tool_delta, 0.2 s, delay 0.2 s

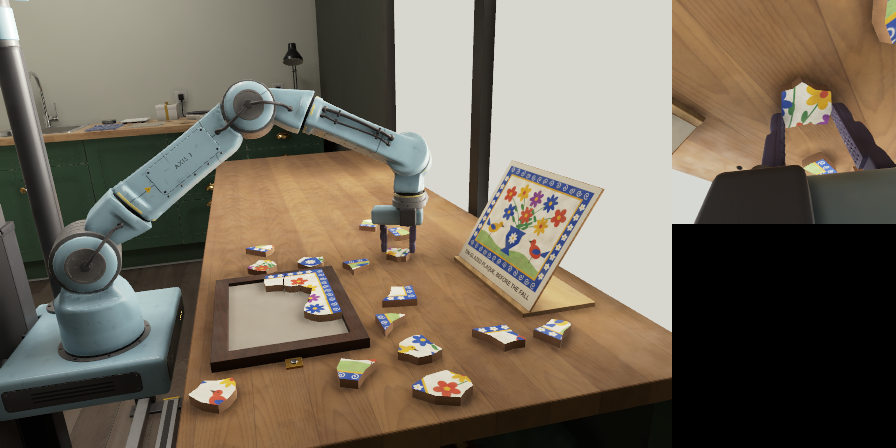R 137 374 986, 0 100 0, -98 0 22, 48. Base. Camera 397, -2 30 95, 100 5 0

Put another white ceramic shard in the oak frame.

R500500496500500500491 B500500500
